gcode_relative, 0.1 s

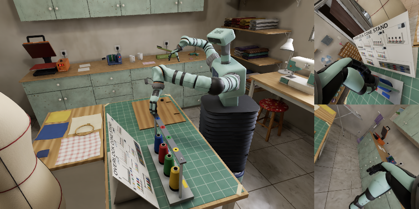R 400 -399 1141, 0 -1 -100, 91 -42 0, 81, tips 13 -10 103, 18 89 104, 3 90 105. L 548 494 1118, 0 -1 -100, -19 -98 1, 26, tips 12 -20 105, 20 -58 105, 6 -59 105. Base. Camera 488 1316 1607, 5 -88 -48, -100 -3 -4

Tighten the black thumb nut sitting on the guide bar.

T1 G91 G1 X0.1 Y-0.3 Z-0.2
T2 G91 G1 X-0.1 Y-0.1 Z0.5 A0.1 B-0.1 C0.3 S23.3
T2 M100 (index) -0.1 -0.9 0.0
